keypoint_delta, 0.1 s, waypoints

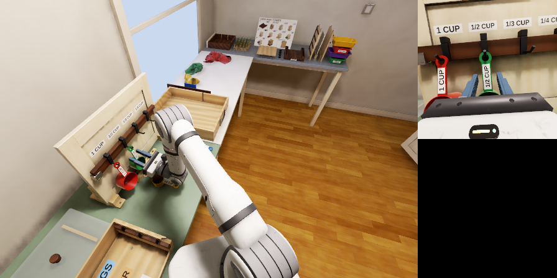R -342 674 540, -91 -25 33, 34 0 94, 42. Base. Camera 838, 0 72 69, 100 0 0

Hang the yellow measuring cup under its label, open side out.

R518499490498501498501501506 B500500500
